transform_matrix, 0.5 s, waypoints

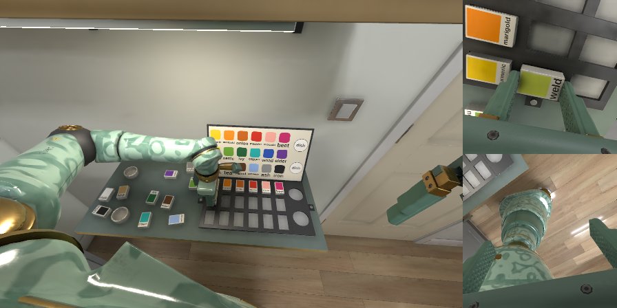R 294 -186 346, 0 0 -100, 0 -100 0, 110. L 369 220 38, 0 -1 -100, -94 -34 0, 47. Base. Head 24 46. Camera 112 33 566, 63 28 -72, 41 -91 0
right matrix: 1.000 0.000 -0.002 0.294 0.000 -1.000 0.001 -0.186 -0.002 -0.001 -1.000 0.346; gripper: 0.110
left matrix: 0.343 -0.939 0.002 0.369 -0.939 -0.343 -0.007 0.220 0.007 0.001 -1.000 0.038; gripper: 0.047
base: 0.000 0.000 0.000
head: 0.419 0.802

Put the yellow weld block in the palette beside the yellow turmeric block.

left matrix: 0.346 -0.938 0.002 0.367 -0.938 -0.346 -0.007 0.222 0.007 0.001 -1.000 0.025; gripper: 0.037
head: 0.417 0.802
